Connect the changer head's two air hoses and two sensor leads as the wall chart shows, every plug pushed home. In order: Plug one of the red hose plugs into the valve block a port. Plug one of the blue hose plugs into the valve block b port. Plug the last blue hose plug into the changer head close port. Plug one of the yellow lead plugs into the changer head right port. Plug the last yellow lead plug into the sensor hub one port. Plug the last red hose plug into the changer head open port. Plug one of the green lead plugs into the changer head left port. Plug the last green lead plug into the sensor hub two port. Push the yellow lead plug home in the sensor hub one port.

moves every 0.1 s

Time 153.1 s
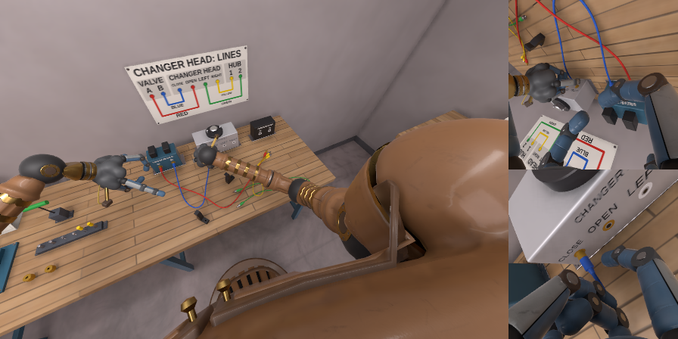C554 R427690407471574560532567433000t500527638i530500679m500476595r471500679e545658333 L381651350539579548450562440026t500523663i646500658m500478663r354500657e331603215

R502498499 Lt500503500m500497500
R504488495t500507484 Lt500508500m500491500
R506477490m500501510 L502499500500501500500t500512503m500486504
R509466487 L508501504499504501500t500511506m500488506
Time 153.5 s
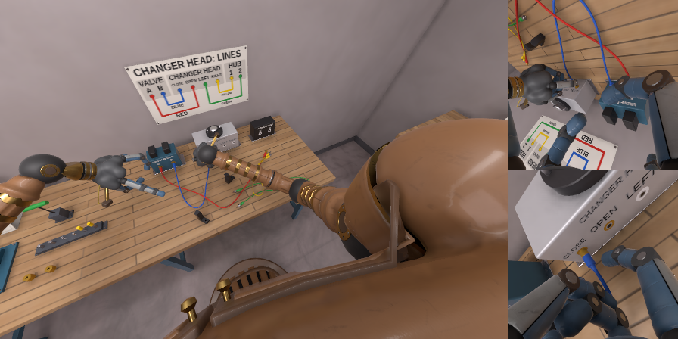C554 R428685405471574561532567433000t500527637i530500679m500476593r471500679e546657333 L381651350540579547449562440041t500531663i646500658m500470664r354500657e331603215

R513460486 L516503510497508503500t500507505
R524462491498500500500t500508485e508498503 L523505515496512504500m500497502
R534467498 L526507518495515505500t500503502
R542474504497501499500t500508486 L529507519495516506500t500501501e504487552
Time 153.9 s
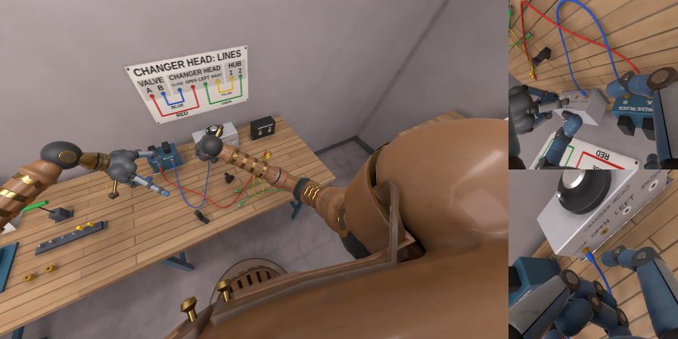C554 R438669401471575560532566433000t500527637i530500679m500477594r471500679e551657333 L389654356543583535436556447056t500538669i646500658m500463668r354500657e331600231

R547481509497501499500 L529507519496517506500t500500499e507486553
R549486512497500499500 L529507519497517506500e511488552
R549489512497500499500t500507484 L529507518497516507500
R548489513496500499500 L529507518497516508500
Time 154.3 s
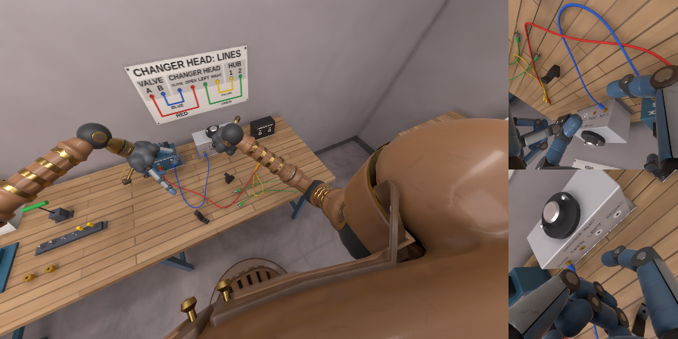C554 R458662405472577557533563430000t500527637i530500679m500477593r471500679e563658329 L402658364542589519419546463056t500538668i646500658m500462668r354500657e335594253

R548490513496500499500m500501510 L529508519497516507500
R549490514497500498500 L529507519498516507500e522490548
R549490514497500499500 L529507518499516508500e524488547
R548489513497500499500t500508485e529489503 L528507518499516508500e527491545
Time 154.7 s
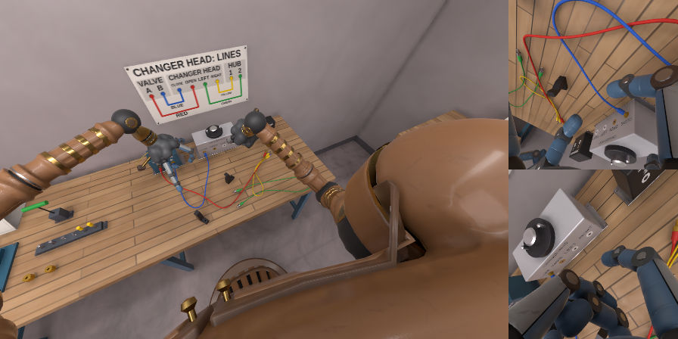C554 R479658411472580553534559427000t500527637i530500679m500477594r471500679e574656327 L414662372535594506408535484056t500538668i646500658m500462668r354500657e344589274

R547489512497501499500t500508486e535482507 L528507518500516507500e530493543
R547489513497501499500e540476508 L528507519501516507500e532493541
R547490512496500499500e540474507 L528508518501516508500e534494539
R548489512496499499500t500507484e535477503 L528508517501516508500e535495537
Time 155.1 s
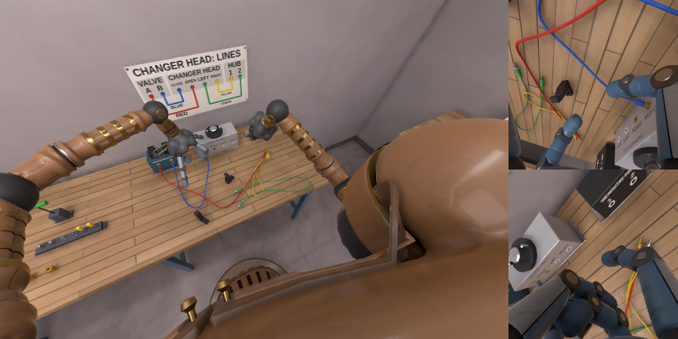C554 R500654417474583549534556424000t500527637i530500679m500477593r471500679e591648328 L426666380525597497403525508056t500538668i646500658m500462668r354500657e357586292

R547489513497500499500e537473503 L528507517502516508500e536495534
R546489513497500499500e535474502 L528507518503516507500e537496531
R546489512497500499500 L527507518503516507500e538498529
R545489511497500500500 L527508517503516507500e538497526
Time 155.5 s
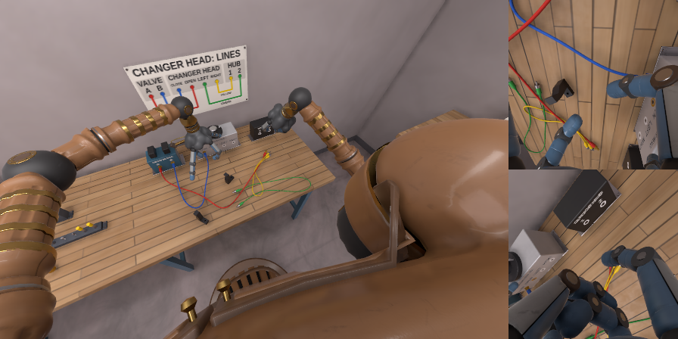C554 R521650423475586545535552422000t500527637i530500679m500477593r471500679e605638327 L438670389513599495407514534056t500538668i646500658m500462668r354500657e373584305

R544489511497500500500t500508486 L526507516504516507500
R540491510497500499500e526475501 L524506515504514506500
R534491509498500499500e526471502 L520505512504512505500
R526492506498500499500t500507485 L515504509503510504500
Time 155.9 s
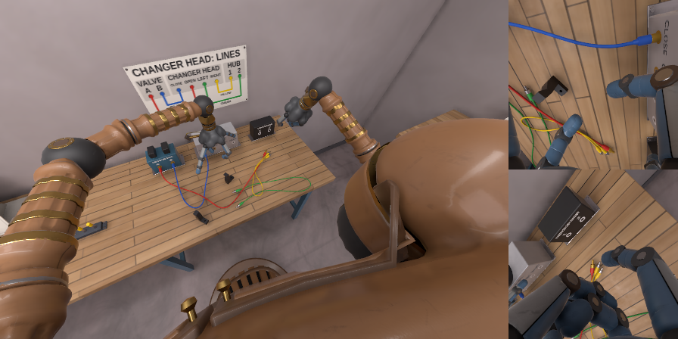C554 R539646428475588542536548420000t500527637i530500679m500477594r471500679e616629325 L448673396503600497416504554056t500538668i646500658m500462668r354500657e386583314

R518495503 L511502506503507503500
R509497502 L505501503502503501500
Rt500507485
hold
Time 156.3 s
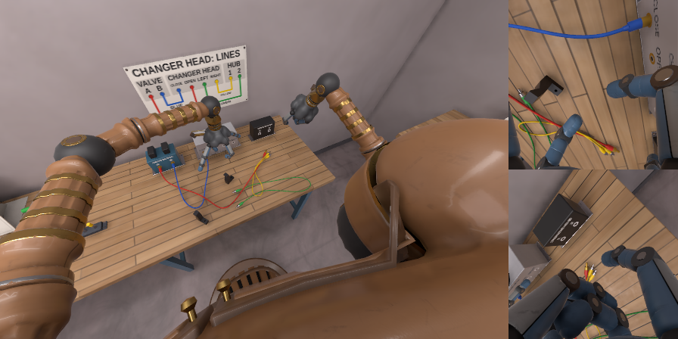C554 R544645430476588540536547419000t500527637i530500679m500477593r471500679e618627325 L451674399500600499420500560056t500538668i646500658m500462668r354500657e390583315

hold
hold
Rt500507486
R499499498 L499499498
R498498497t500507485
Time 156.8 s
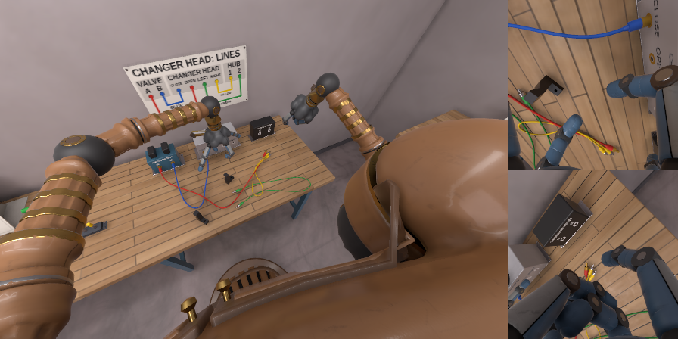C554 R544645430476588540536547419000t500527637i530500679m500477593r471500679e618627325 L451674398500600500420500560056t500538668i646500658m500462668r354500657e390583315

hold
hold
R500499499
hold
